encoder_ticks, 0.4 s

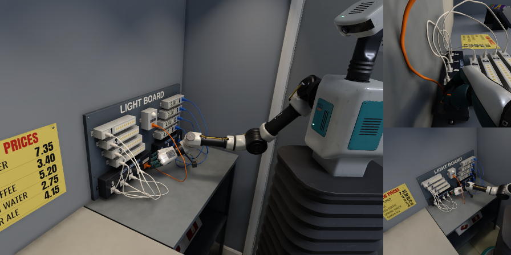R joints 23 20 66 64 -35 -106, 641 -350 42, 72 -28 -63, 49 85 19, 0, tips 16 36 125, 16 58 127, 6 43 74, -10 40 66, -22 39 59. Torso joints 457. Base. Camera 552 732 701, -8 -92 -38, -100 6 6
2315,2276,2801,2772,1649,848,0,16,36,125,16,58,127,6,43,74,-10,40,66,-22,39,59,457,0,0,2048

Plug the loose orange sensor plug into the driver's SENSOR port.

2324,2276,2787,2779,1649,837,0,16,43,122,17,49,123,6,43,72,-10,40,64,-21,39,57,457,0,0,2048
